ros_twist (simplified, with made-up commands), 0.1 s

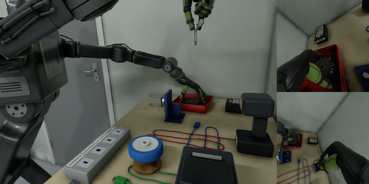R 608 -116 384, 0 -1 -100, 94 34 0, 5, tips 15 32 124, 16 59 126, 7 45 62, -10 43 56, -22 42 51. L 692 139 31, -1 -1 -100, -98 22 0, 96, tips 15 8 124, 21 -104 125, 4 -102 126, -13 -97 121, -27 -98 106. Base. Camera 375 -684 351, 6 96 -28, 99 -8 -8

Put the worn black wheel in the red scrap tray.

right_twist: {linear: {x: 0.000, y: 0.000, z: 0.000}, angular: {x: 0.00, y: 0.00, z: 0.00}}
right_gripper: {position: 0.000}
right_thumb: {thumb_x: 0.000, thumb_y: 0.000, thumb_z: 0.000}
right_index: {index_x: 0.000, index_y: 0.000, index_z: 0.000}
right_middle: {middle_x: 0.000, middle_y: 0.000, middle_z: 0.000}
right_ring: {ring_x: 0.000, ring_y: 0.000, ring_z: 0.000}
right_little: {little_x: 0.000, little_y: 0.000, little_z: 0.000}
left_twist: {linear: {x: 0.000, y: 0.000, z: 0.000}, angular: {x: 0.00, y: 0.00, z: 0.00}}
left_gripper: {position: 0.081}
left_thumb: {thumb_x: 0.000, thumb_y: 0.110, thumb_z: -0.015}
left_index: {index_x: 0.005, index_y: -0.080, index_z: -0.015}
left_middle: {middle_x: -0.005, middle_y: -0.036, middle_z: 0.000}
left_ring: {ring_x: 0.000, ring_y: 0.000, ring_z: 0.000}
left_little: {little_x: 0.000, little_y: 0.000, little_z: 0.000}
cmd_vel: {linear: {x: 0.000, y: 0.000}, angular: {z: 0.00}}
